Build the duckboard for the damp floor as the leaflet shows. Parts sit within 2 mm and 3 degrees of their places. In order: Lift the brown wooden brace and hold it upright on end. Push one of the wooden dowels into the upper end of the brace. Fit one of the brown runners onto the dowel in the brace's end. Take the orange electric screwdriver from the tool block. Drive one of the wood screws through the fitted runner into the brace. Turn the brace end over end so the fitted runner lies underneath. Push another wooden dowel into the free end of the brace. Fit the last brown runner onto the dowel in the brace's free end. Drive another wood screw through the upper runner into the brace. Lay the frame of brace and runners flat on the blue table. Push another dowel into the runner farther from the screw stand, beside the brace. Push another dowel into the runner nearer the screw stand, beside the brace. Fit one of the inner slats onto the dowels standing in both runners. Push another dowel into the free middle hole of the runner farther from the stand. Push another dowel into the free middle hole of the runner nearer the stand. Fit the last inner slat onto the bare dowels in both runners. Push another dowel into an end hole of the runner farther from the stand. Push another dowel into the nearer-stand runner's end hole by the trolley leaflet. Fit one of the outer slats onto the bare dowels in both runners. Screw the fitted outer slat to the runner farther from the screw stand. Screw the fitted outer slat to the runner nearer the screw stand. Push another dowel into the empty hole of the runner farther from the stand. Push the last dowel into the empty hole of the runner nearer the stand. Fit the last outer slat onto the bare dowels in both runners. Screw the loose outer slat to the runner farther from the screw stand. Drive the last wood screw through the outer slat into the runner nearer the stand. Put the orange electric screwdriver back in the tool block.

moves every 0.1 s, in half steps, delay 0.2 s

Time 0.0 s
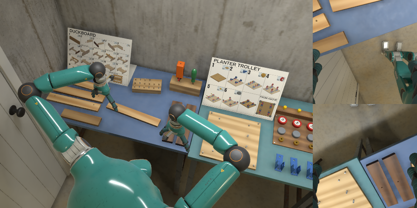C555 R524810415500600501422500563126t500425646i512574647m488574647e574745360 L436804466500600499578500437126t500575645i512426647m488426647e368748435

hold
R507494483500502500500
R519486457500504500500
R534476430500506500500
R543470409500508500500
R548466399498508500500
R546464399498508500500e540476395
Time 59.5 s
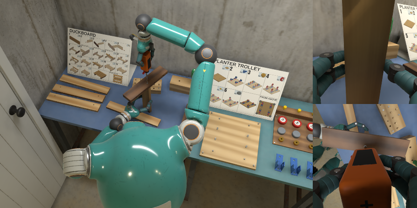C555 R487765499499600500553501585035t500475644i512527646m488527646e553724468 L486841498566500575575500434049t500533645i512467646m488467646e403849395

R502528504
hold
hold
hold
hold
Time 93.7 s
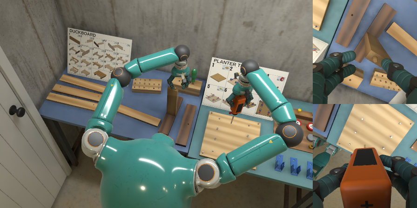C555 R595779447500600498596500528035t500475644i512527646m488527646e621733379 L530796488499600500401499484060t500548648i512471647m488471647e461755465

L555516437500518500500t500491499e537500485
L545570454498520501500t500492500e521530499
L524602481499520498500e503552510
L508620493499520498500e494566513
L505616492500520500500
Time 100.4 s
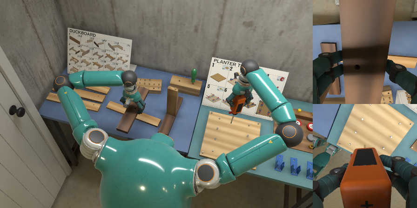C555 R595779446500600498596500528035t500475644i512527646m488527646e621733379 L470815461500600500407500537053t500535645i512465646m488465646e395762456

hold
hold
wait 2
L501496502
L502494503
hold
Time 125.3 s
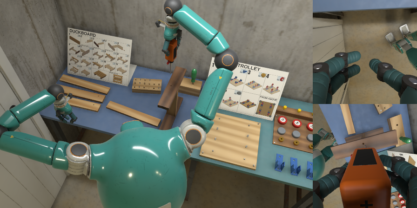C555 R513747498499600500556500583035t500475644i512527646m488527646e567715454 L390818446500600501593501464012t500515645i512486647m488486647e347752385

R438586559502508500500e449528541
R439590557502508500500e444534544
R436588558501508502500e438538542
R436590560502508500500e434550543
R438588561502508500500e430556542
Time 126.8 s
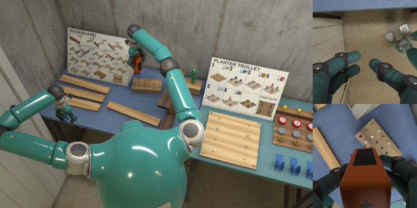C555 R473810537499600500570500571035t500475644i512527646m488527646e517754476 L390818446500600501593501463012t500515645i512486647m488486647e347752385

hold
R499512504
R501526504
R501528502
R501516502
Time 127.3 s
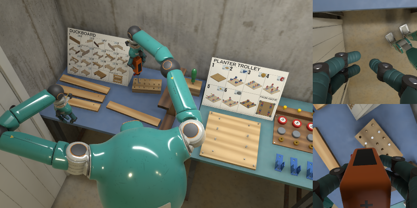C555 R473814538499600500570500571035t500475644i512527646m488527646e517756477 L390818446500600501593501464012t500515645i512486647m488486647e347752385

R500510500
R499508498
R500508500
R502508500
R500508500
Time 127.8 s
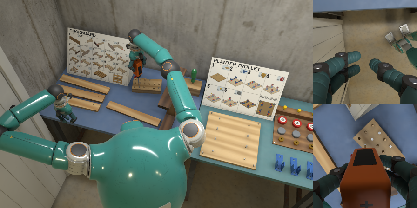C555 R473818538499600501570500572035t500475644i512527646m488527646e517758477 L390818446500600501593501464012t500515645i512486647m488486647e347752385

R500512500
hold
hold
hold
R500506500
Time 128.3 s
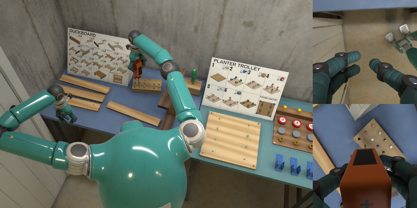C555 R473818538499600501570500572035t500475644i512527646m488527646e517758477 L390818446500600501593501464012t500515645i512486647m488486647e347752385

R500494500
R500480500
R500460500
R500444500
R500442498
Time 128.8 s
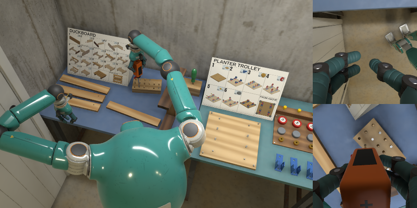C555 R473815538499600500570500572035t500475644i512527646m488527646e517756477 L390818446500600501593501464012t500515645i512486647m488486647e347752385

R501446496
R507440487500496500500e512456493
R516434475500494500500e540440496
R526418463500490500500e560430492
R530408454500488500500e563430489
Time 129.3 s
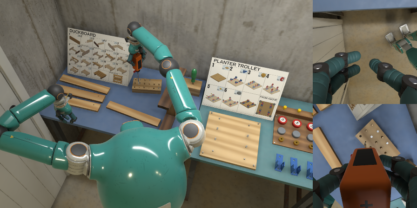C555 R474799535499600501568500573035t500475644i512527646m488527646e520746475 L390818446500600501593501464012t500515645i512486647m488486647e347752385

R529398449500488500500e556432483
R527396449498488500500e546438479
R528398451498488500500e539442475
R530400452500488500500e533448473
R528396451500486500500e528450470
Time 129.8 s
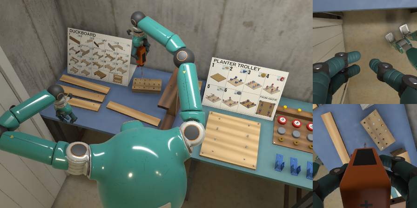C555 R481776524499600501560500580035t500475644i512527646m488527646e534729470 L390818446500600501593500464012t500515645i512486647m488486647e347752385

R529396449498486500500e522454468
R531402450498488500500e520458470
R536406445500488500500e531458466
R553426435500486500500e560464465
R570458427498486500500e587476466
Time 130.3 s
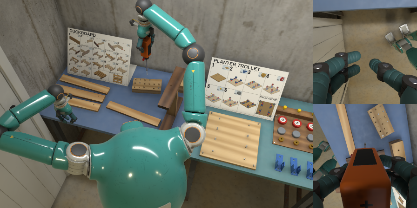C555 R489749510499600501551500586035t500475644i512527646m488527646e542716462 L390818446500600501593501464012t500515645i512486647m488486647e347752385

R579480423498488500500
R583490424500488500500
R588500452498488500500
R586502484498488500500
R563510503498492500500
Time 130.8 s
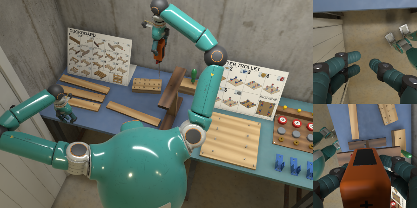C555 R509741491499600501540500592035t500475644i512527646m488527646e568714452 L390818446500600501593501464012t500515645i512486647m488486647e347752385

R533520508
R509514504
hold
hold
R500498500
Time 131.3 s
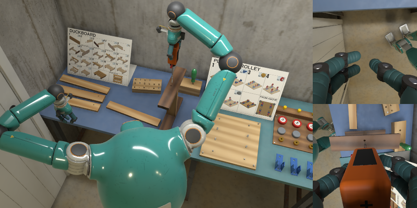C555 R520744491499600500535501594035t500475644i512527646m488527646e575717451 L390818446500600501593501464012t500515645i512486647m488486647e347752385

R500502500
R496512499
R492522500
R494524501e505502497
R498522500502500500500
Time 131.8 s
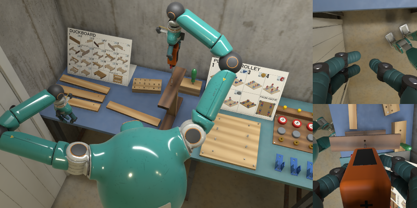C555 R519747491499600500535501594035t500475644i512527646m488527646e575718452 L390818446500600501593501464012t500515645i512486647m488486647e347752385

R500518498
R500520500
R500522500
R500524500
R500522500
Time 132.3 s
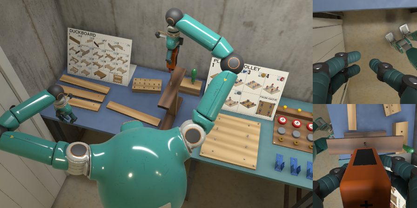C555 R519753491499600501535500594035t500475644i512527646m488527646e578720451 L390818446500600501593501464012t500515645i512486647m488486647e347752385

R500516500
R500508500
hold
hold
hold
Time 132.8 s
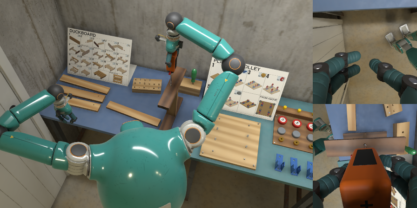C555 R519756491498600501535500594035t500475644i512527646m488527646e579721451 L390818446500600501593501464012t500515645i512486647m488486647e347752385

hold
R502508500
R502514500
R502518500
R502520500498500500500
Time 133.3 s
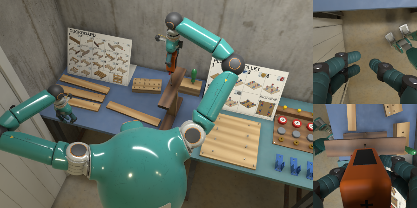C555 R519756491498600501535500594035t500475644i512527646m488527646e579721452 L390818446500600501593501464012t500515645i512486647m488486647e347752385

R502522500t500536482i500470488m500470489
R503522503
R503522503
R504524501
hold
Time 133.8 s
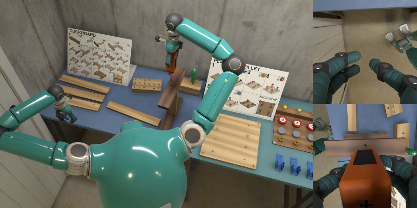C555 R519756491498600501534500594035t500475644i512527646m488527646e579721452 L390818446500600501593500464012t500515645i512486647m488486647e347752385

hold
R503522503
R503522503
hold
R504522501
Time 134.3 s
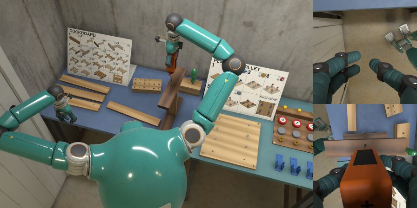C555 R519757491498600501534500594035t500475644i512527646m488528646e579721452 L390818446500600501593500464012t500515645i512486647m488486647e347752385

R504524501
hold
hold
R501524502
hold
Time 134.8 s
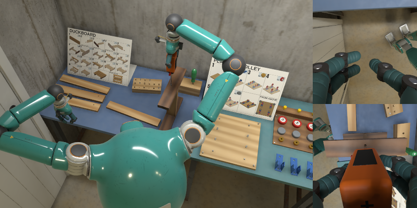C555 R519757490498600501534499594035t500475644i512527646m488528646e580721452 L390818446500600501593501464012t500515645i512486647m488486647e347752385

hold
R503524503
R503524503
hold
R503524503
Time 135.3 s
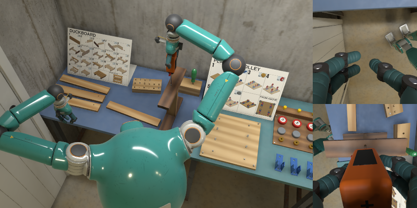C555 R519758491498600501534499594035t500475644i512527646m488528646e580722452 L390818446500600501593501464012t500515645i512486647m488486647e347752385

R503524503
R501524502
R501524502
R503526503
hold
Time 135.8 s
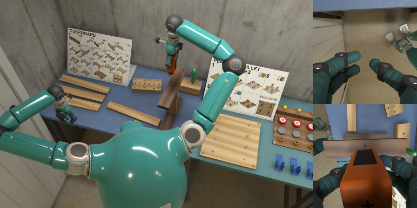C555 R518758491498600501534499594035t500475644i512527646m488528646e580722452 L390818446500600501593501464012t500515645i512486647m488486647e347752385

hold
hold
R503524503
R503526503
hold
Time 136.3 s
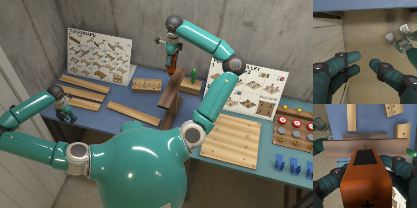C555 R519759491498600501534500594035t500475644i512527646m488528646e580722452 L390818446500600501593501464012t500515645i512486647m488486647e347752385

hold
hold
R503524503
R504526501
hold
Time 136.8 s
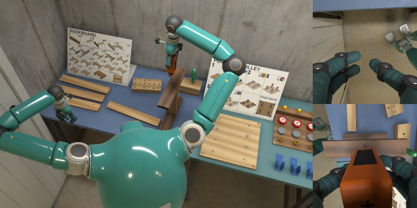C555 R519759491498600501533499594035t500475644i512527646m488528646e580722452 L390818446500600501593501464012t500515645i512486647m488486647e347752385

R503524503
hold
R503526503
hold
hold
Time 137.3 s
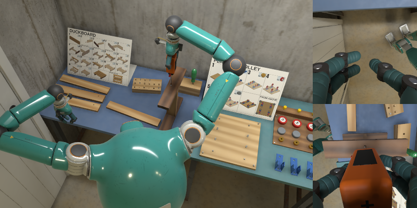C555 R519759491498600501533499594035t500475644i512527646m488528646e580722452 L390818446500600501593501464012t500515645i512486647m488486647e347752385

hold
hold
R503526503
hold
hold
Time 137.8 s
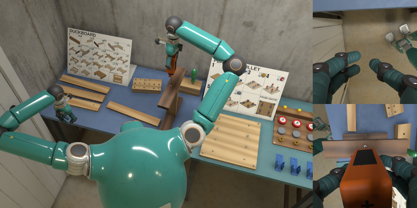C555 R518760490498600502533499594035t500475644i512527646m488528646e580722452 L390818446500600501593501464012t500515645i512486647m488486647e347752385

hold
R503526503
hold
hold
hold
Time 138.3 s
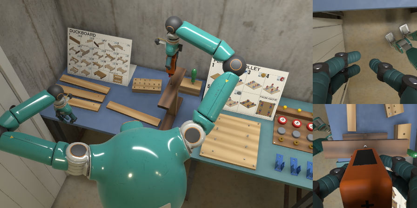C555 R518760490498600502533499594035t500475644i512527646m488528646e580722452 L390818446500600501593501464012t500515645i512486647m488486647e347752385

R503526503
hold
hold
hold
hold
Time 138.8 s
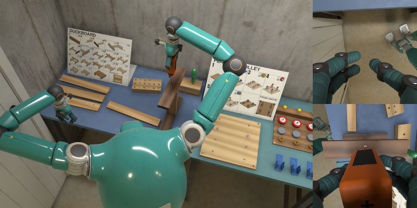C555 R518760490498600502533499594035t500475644i512527646m488528646e580722452 L390818446500600501593501464012t500515645i512486647m488486647e347752385

R505506505
R505486503
R507458498
R513434482500502500500
R534452453500498500500
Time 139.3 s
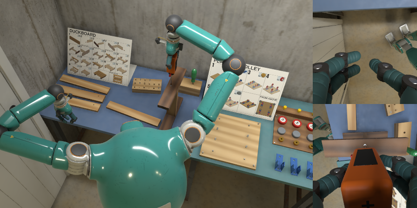C555 R520754490498600500534500594035t500475644i512527646m488528646e579722452 L390818447500600501593501464012t500515645i512486647m488486647e347752385

R557484428499494498500
R567512420499492498500
R564532425498492500500
R547564442496492499500e565538454
R530590460497494497500e549538467
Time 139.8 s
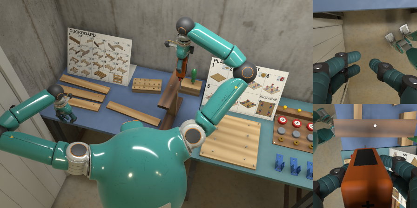C555 R533753473499600501529500596035t500475644i512527646m488528646e593725441 L390818446500600501593501463012t500515645i512486647m488486647e347751385

R522594470497494497500e542538473
R520586476498494500500e533534475
R517566482498496500500e526526480
R512544486498498500500
R503522495
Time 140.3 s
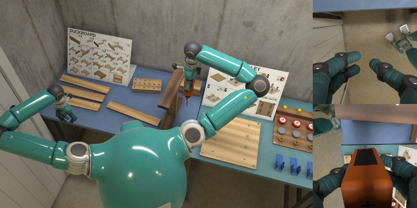C555 R540777464501600499524501597035t500475644i512527646m488528646e604734433 L390818446500600501593501464012t500515645i512486647m488486647e347752385

hold
hold
hold
R500498500
hold
R500498498
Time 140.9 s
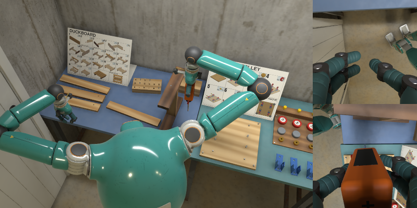C555 R540779464501600499524501597035t500475644i512527646m488528646e605735432 L390818446500600501593501464012t500515645i512486647m488486647e347752385

R500496498
R500496498
hold
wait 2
B500500496
B499501488
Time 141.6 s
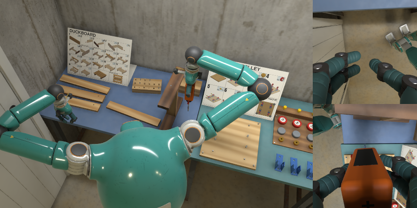C555 R540778464501600499524501597035t500475644i512527646m488528646e605735432 L390818446500600501593501464012t500515645i512486647m488486647e347752385

B498502478
B498503468
B497504460
B496505451
B496506444
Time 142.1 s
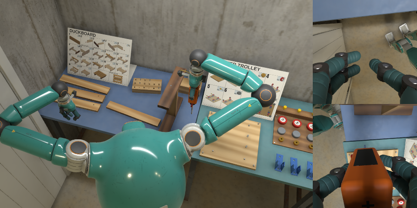C555 R548778455500600498535501594035t500475644i512527646m488528646e608735419 L397818455500600501589501453012t500515645i512486647m488486647e347752397

B496507437
B496507432
B495507426
B495508423
B495508420
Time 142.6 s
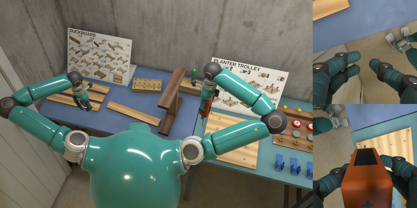C555 R561778434500600498557501582035t500475644i512527646m488528646e611735385 L415818471500600501574500433012t500515645i512486647m488486647e351752426

B495508418
B495508418
B495508419
B494508420
B495508424
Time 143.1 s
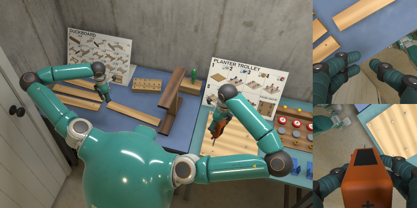C555 R570778407500600499577501564035t500475644i512527646m488528646e603735343 L439818483500600501553500415012t500515645i512486647m488486647e367752460

B495508427
B495507432
B496506438
B497505445
B497505453
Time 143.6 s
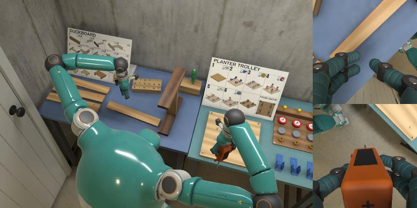C555 R570778381499600499591501541035t500475644i512527646m488528646e585735310 L463818488500600501529501404012t500515645i512486647m488486647e389752484

B497504462
B498503470
B499502479
B499501489
hold
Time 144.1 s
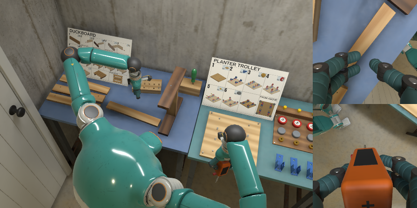C555 R567778367499600499596501529035t500475644i512527646m488528646e573735295 L476818488501600501516501401012t500515645i512486647m488486647e402752495

hold
hold
hold
L504480504504496482500t500504500i500496500m500496500
L511464508505492463500t500512500i500488500m500488500
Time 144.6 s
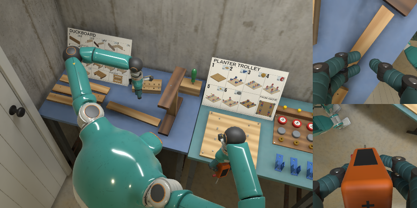C555 R567778367499600499596501528035t500475644i512527646m488528646e573735295 L477818488501600501515501401012t500515645i512486647m488486647e402752495

L514458511506490448500t500513500i500487500m500487500
L519460512506488439500
L527468518507490435500
L536484523510494435500
L539506523512502436500
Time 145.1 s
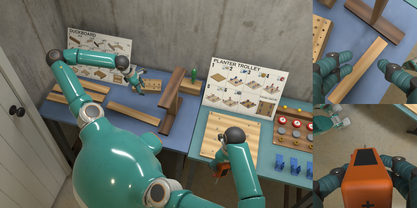C555 R567778367499600499596501528035t500475644i512527646m488528646e573735295 L483808491546588508524497403039t500529645i512473647m488473647e382747482

L537520522513510438500
L523526514511512452500
L509524508505510469500
L504524504504508479500
L504524499503510480500
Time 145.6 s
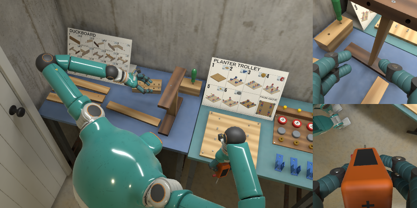C555 R567778367499600499596501528035t500475644i512527646m488528646e573735295 L491812496581557511516495401040t500529645i512472647m488472647e377747477

L503524503504508482500
L503524508505506480500
L506530508505510477500
L507538507502518472500e530528535
L506544506501526470500
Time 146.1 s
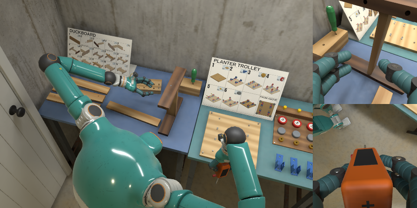C555 R567778367499600499596501528035t500475644i512527646m488528646e573735295 L493818497591540505507497400040t500529645i512472647m488472647e379751481

L510550507501532465500
L510568510497540460500
L523564505497544460500
L542550494498536468500
L555530486498524479500
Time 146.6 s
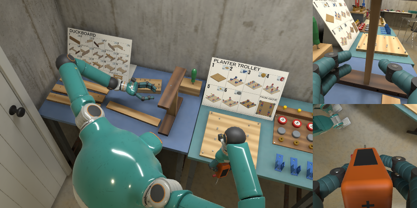C555 R567778367499600499596501528035t500475644i512527646m488528646e573735295 L496832498596509475475498403040t500529645i512472647m488472647e397767495

L551512485498510490500
L537500488
L517500494
hold
hold
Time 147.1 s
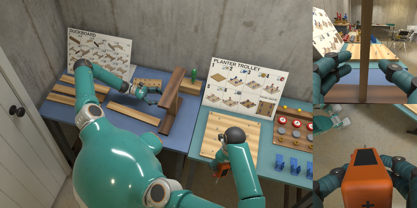C555 R567778367499600499596501528035t500475644i512527646m488528646e573735295 L507836495593500464464500407040t500529645i512472647m488472647e408777499

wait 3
L499502501
L499506501
L499508501
L500504500
hold
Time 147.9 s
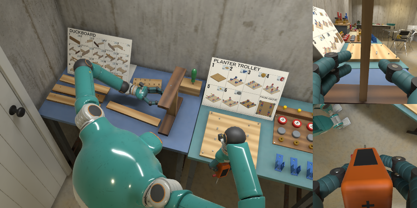C555 R567778367499600499596501528035t500475644i512527646m488528646e573735295 L506837495594500465465500406040t500529645i512472647m488472647e409778499

hold
L518496493t500497499i500504499m500504499
L538494484500498500500t500484495i500513496m500513496
L544496481t500496499i500504499m500504499e524502507
L538500484t500487496i500511497m500511497
